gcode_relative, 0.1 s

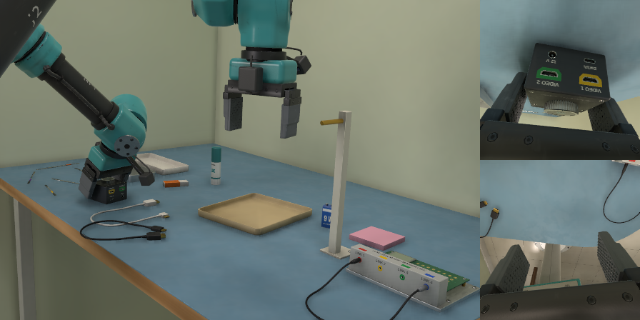R 634 -240 1035, 0 0 -100, -6 -100 0, 89. L 784 224 827, 8 46 -89, -98 18 0, 78. Camera -148 -613 1173, 87 45 -22, 47 -88 4

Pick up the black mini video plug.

T1 G91 G1 X1.7 Y10.0 Z-7.8 A0.0 B0.0 C-3.4 S81.9
T2 G91 G1 X-0.2 Y-0.5 Z-0.5 A-3.9 B0.6 C0.0 S77.8
